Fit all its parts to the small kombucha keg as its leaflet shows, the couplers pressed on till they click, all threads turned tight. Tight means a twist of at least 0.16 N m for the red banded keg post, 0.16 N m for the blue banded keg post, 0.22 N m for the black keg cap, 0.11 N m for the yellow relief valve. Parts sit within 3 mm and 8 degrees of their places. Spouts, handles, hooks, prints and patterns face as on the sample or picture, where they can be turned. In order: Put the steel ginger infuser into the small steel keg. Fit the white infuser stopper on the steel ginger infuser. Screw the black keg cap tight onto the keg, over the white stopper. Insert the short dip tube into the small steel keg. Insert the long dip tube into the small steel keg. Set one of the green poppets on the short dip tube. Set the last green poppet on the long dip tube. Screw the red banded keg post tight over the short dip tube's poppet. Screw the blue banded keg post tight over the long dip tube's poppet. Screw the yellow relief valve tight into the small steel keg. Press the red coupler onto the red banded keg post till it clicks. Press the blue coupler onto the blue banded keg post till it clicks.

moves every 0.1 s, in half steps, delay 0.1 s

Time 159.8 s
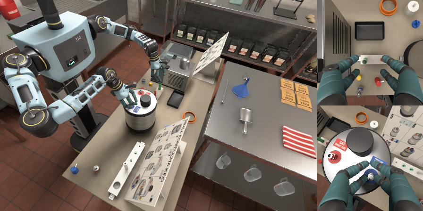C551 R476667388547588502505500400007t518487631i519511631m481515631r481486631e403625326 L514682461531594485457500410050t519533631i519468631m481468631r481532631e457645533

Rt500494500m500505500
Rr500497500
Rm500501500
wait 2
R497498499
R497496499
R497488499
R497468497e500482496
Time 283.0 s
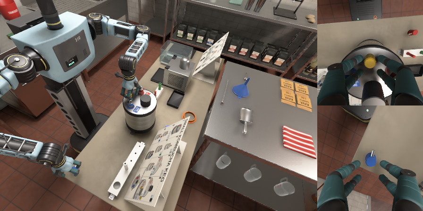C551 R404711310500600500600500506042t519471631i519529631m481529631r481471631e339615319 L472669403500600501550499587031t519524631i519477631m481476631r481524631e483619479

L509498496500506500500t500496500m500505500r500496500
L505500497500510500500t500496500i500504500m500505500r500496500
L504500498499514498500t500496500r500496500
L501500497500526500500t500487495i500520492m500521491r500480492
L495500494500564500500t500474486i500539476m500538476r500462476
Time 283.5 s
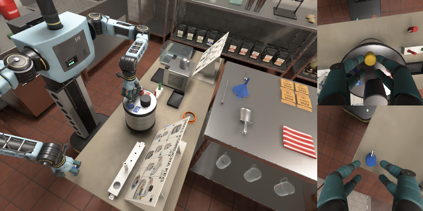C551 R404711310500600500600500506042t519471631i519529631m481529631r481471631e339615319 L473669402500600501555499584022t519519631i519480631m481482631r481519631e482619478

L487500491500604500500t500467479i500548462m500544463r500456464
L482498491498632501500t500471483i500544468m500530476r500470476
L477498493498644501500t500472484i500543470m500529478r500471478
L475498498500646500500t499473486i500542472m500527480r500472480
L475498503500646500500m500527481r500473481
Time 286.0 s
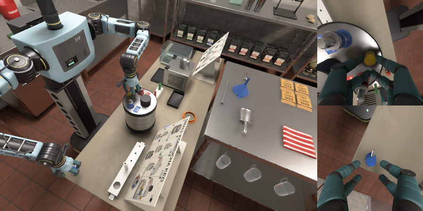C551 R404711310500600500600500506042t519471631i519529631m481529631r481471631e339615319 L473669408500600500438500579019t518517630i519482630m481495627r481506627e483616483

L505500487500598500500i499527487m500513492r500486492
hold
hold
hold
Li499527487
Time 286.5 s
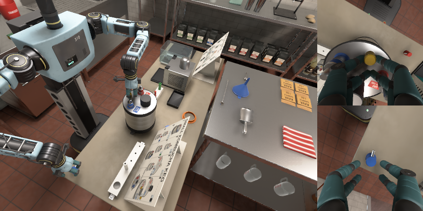C551 R404711310500600500600500506042t519471631i519529631m481529631r481471631e340615318 L474669405500600501499499600019t518517630i519482630m481495627r481506627e483614481

Lt500487495i500521491m500510494r500489494
L499498503t500496499i500507498m500504499r500496499
L497498503500494500500t500501500i500499500m500499500r500501500
L491498504500486500500t500503500i500497500m500497500r500503500
L486500504500472500500t500505500i500495500m500495500r500505500
L480500505499436498500t500506500i500494500m500488502r500511502
L478500506499398498500i500496500m500486503r500512503
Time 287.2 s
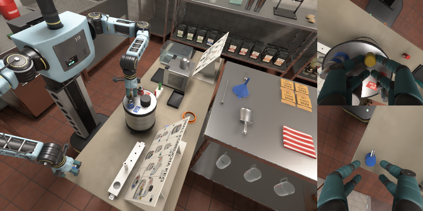C551 R405711310500600500600500506042t519471631i519529631m481529631r481471631e340615318 L473669405500600501488499599027t518521630i519478631m481491627r481510627e483614481

L479498503499370498500t500501500i500499500m500488503r500511503
L485498500498360501500m500492502r500508502
L491500500498356501500
L496500500500356500500m500497501
L496500502499356498500
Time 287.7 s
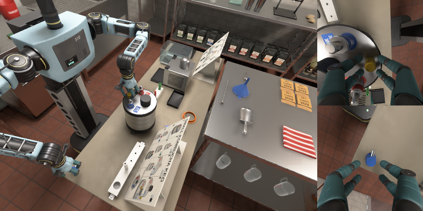C551 R404711310500600500600500506042t519471631i519529631m481529631r481471631e340615318 L469669405500600500412500548032t518524630i519476631m481478630r481523631e483615480

L497498503499356498500
L492498510499356498500
L488498517500356500500e502496508
L479500516500358500500e502498508
L475500512500364500500
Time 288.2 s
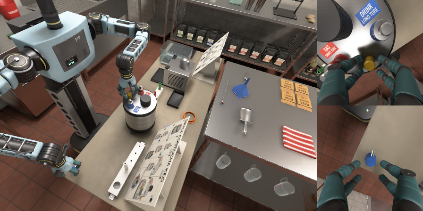C551 R404711310500600500600500506042t519471631i519529631m481529631r481471631e339615319 L468669406500600501416501446031t518524630i519476631m481476631r481523631e483616481

L479500507500404500500
hold
L495498503500484500500
L499498503
hold
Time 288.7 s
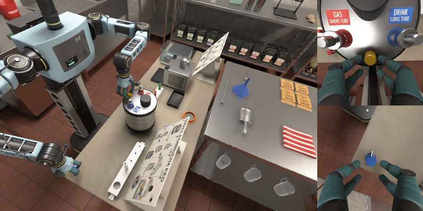C551 R404711310500600500600500506042t519471631i519529631m481529631r481471631e339615319 L465669407500600501455501411031t518524630i519476631m481476631r481523631e483616481

Lt500495500i500505500m500506500r500495500
L499500503500502500500t500497500i500503499m500503499r500497499
L499500503500504500500t500491497i500515495m500516495r500485495
L500500504500508500500t500496500i500504500m500505500r500496500
L500500504500510500500t500502501i500498501
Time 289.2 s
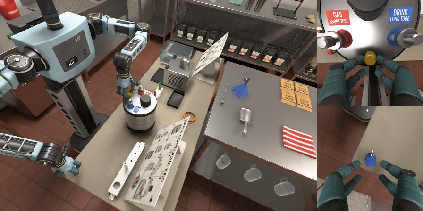C551 R404711310500600500600500506042t519471631i519529631m481529631r481471631e339615319 L465669407500600501454501411021t518519630i519482630m481485629r481516629e483616481

L500498504499514498500m500500502r500501502
L501500506500526500500m500501501r500498501
L505500511500560500500t500499500i500501500m500501500r500498500
L511500515500598500500t500489497i500516495m500514494r500486495
L516498515500624500500t500495500i500504500m500501500r500499500
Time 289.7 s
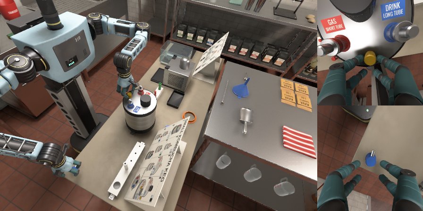C551 R404711310500600500600500506042t519471631i519529631m481529631r481471631e339615319 L466669408500600501434501425025t518521631i519480631m481486631r481514630e483616482

L517498514500634500500t500499500i500501500m500501500r500500501
L519498509501636502500t500490496i500515494m500510496r500490496
L520500506501632502500t500480491i500529485m500524486r500476486
L519500502500612500500t500476488i500535480m500529480r500470480
L513498500498586501500m500525482r500474482
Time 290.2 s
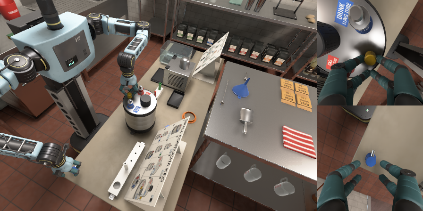C551 R404711310500600500600500506042t519471631i519529631m481529631r481471631e339615319 L470669409500600501401500512019t519518630i519483630m481495628r481506628e483616484

L509498500500566500500t500476488i500535480m500526482r500474482
L508498498500558500500t500476489
L508498498500556500500
L508498498500556500500m500525483
L507498497500556500500
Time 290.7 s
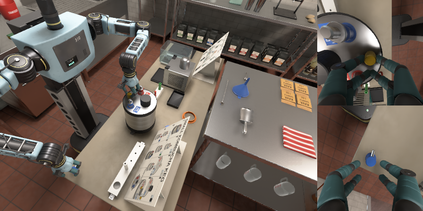C551 R404711310500600500600500506042t519471631i519529631m481529631r481471631e339615319 L472669409500600501419500558018t519517630i519483630m481496627r481506628e483615484

L507498497500556500500
L505498497498556501500
L505498496498556501500
L505498496500558500500
L504498494500556500500
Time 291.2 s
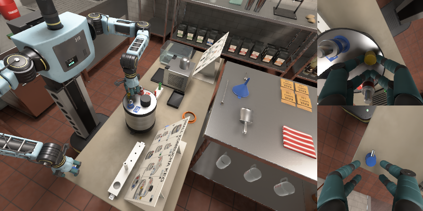C551 R404711310500600500600500506042t519471631i519529631m481529631r481471631e339615319 L473669407500600500450500586018t519517630i519483630m481496627r481506628e483615483

L503498497500546500500
L501498497500532500500
L500498500500524500500
L500498500500520500500
L500498500500520500500
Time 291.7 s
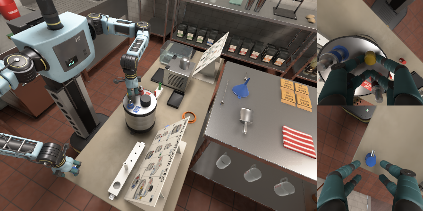C551 R404711310500600500600500506042t519471631i519529631m481529631r481471631e339615319 L474669406501600501476500597018t520517630i519483630m481496627r481506628e483615482

L500498500500518500500
hold
L499500503500500500500
hold
Li501535480
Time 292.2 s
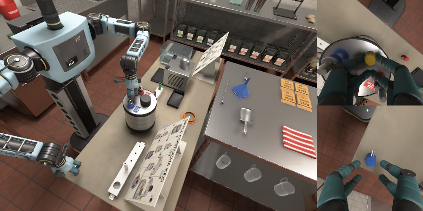C551 R404711310500600500600500506042t519471631i519529631m481529631r481471631e339615319 L474669406501600501483500599018t520517630i519483630m481496627r481506628e483615481

Li501535480
Li502535480
Lt499478490i502533481m500524484r500475484
Lt499489496i501517493m500512493r500487493
Lt500501500i500499500m500499500r500501500
Lt500502500i500498500m500498500r500502500
Lt500504500i500496500m500496500r500504500
Lt500511500i500489500m500483501r500516501
Lt499513500i500487500m500481502r500518502
Lt499507501i500493501m500483503r500516503
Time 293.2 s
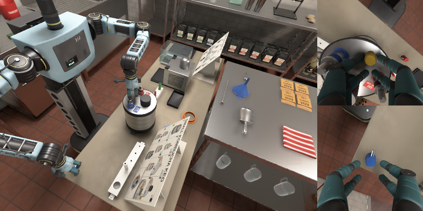C551 R404711310500600500600500506042t519471631i519529631m481529631r481471631e339615319 L474670406501600501483499598038t520528630i519474631m481483629r481518629e483615481

Lt499501500m500489502r500510501
Lr500506501
Lt500499500
hold
L499498503m500499500
hold
L499496503
L499482503
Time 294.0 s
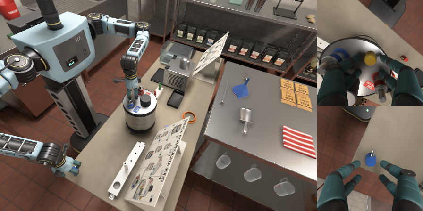C551 R404711310500600500600500506042t519471631i519529631m481529631r481471631e339615319 L474669406501600501483499598042t519529631i519471631m481472631r481529631e483615481

L498458505500498500500
L488444526500490500500
L472444559500480500500
L465470596500472500500
L466502622498468501500
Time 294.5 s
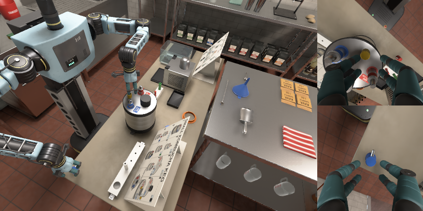C551 R404711310500600500600500506042t519471631i519529631m481529631r481471631e339615319 L471661411501600501476500597042t519529631i519471631m481472631r481529631e483612484

L478536634500466500500
L493558633501466502500
L508570626501466502500
L521578621501466502500
L530584616501464502500
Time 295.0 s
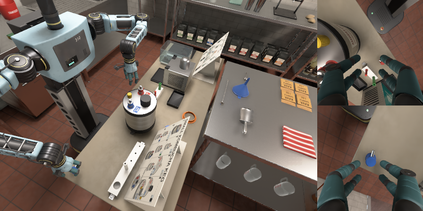C551 R404711310500600500600500506042t519471631i519529631m481529631r481471631e339615319 L469670437501600499453501588042t519529631i519471631m481472631r481529631e480615511

L540588609501464502500
L547594602501466502500
L552598593502466499500
L556602582502466499500
L556608573502466499500
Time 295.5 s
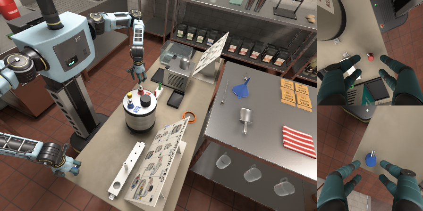C551 R404711311500600500600500506042t519471631i519529631m481529631r481471631e339616319 L479690459500600500432500573042t519529631i519471631m481472631r481529631e468620533

L546604556500470500500
L532592536499476498500
L515566517499484498500
L505538506
L501516502e506500493
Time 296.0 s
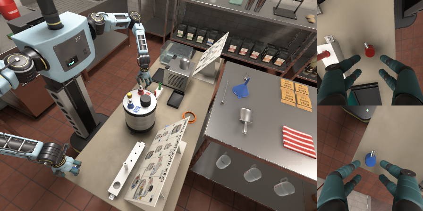C551 R405711311500600500600500506042t519471631i519529631m481529631r481471631e339616319 L487709469500600500419500559042t519529631i519471631m481472631r481529631e464624536

hold
hold
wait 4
L497498499
hold
hold
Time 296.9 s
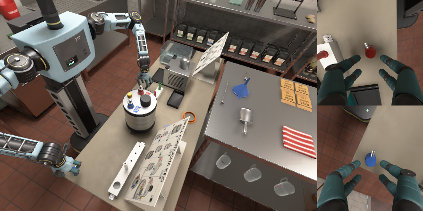C551 R404711311500600500600500506042t519471631i519529631m481529631r481471631e339615319 L487710468500600500419500558042t519529631i519471631m481472631r481529631e465624535

L500500500
hold
hold
L498514501
L496526500
L496538500502498499500
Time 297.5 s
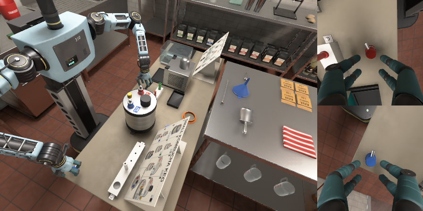C551 R404711311500600500600500506042t519471631i519529631m481529631r481471631e339615319 L487711468500600500419500558042t519529631i519471631m481472631r481529631e465624535

L497538499
L498534501
L498526501
hold
hold
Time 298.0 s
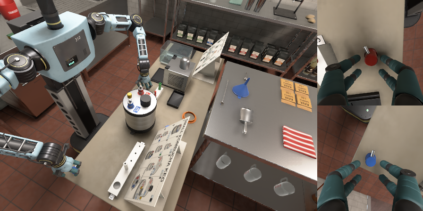C551 R405711310500600500600500506042t519471631i519529631m481529631r481471631e339615319 L487718468500600501418500558042t519529631i519471631m481472631r481529631e467627532

hold
hold
Lt500488500i500512500m500511500r500488500
hold
Lt500488500i500513500m500511500r500488500
Lt500498499i500505498m500503499r500496499
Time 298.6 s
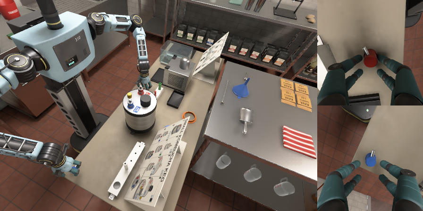C551 R404711310500600500600500506042t519471631i519529631m481529631r481471631e339615319 L486719468500600501418500558027t519521631i519478632m481478631r481522631e467627532

Lt500493497i500514495m500511496r500489496
Lt500486494i500524489m500519491r500481491
Lt500482492i500527487m500522489r500478488
Lt500483493i500526488m500516492r500484492
Lt500482493i500527487m500512494r500488494
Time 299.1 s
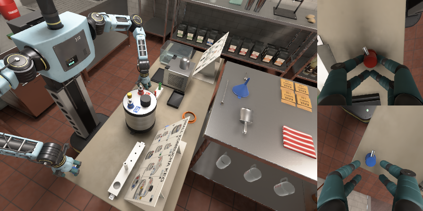C551 R405711311500600500600500506042t519471631i519529631m481529631r481471631e339615319 L486719468500600501418500558021t519519630i519482631m481494626r481505626e467627532

Li500528487
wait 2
L500470500500502500500
L500438496500504500500
L503404483500508500500
L505386467500512500500
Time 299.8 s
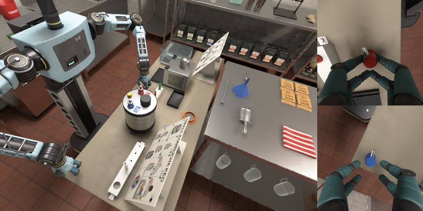C551 R405711311500600500600500506042t519471631i519529631m481529631r481471631e339615319 L487713467500600500419500559021t519518630i519482631m481494626r481505626e466626533

L506380451500514500500
L505378440500514500500
L504382432500514500500e536472459
L504384428501512502500
L504388423501512502500
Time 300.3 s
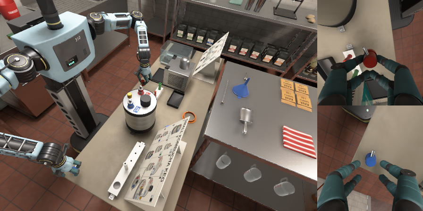C551 R405711311500600500600500506042t519471631i519529631m481529631r481471631e339615319 L488688456501600500425501566021t519518630i519482631m481494626r481505626e469621530

L502390420500512500500
L501392416500514500500
L500394414500514500500
L498398410500514500500
L497402409500514500500
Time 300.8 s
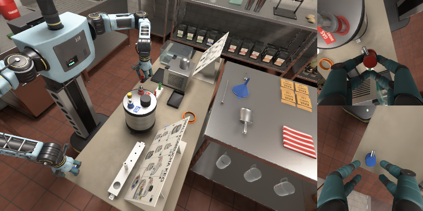C551 R405711310500600500600500506042t519471631i519529631m481529631r481471631e339616319 L489665438500600501432500573021t519518630i519482631m481494626r481505626e478614516

L497408402498512501500
L495422403498508501500
L496460420
L495498447499502498500
L497518475
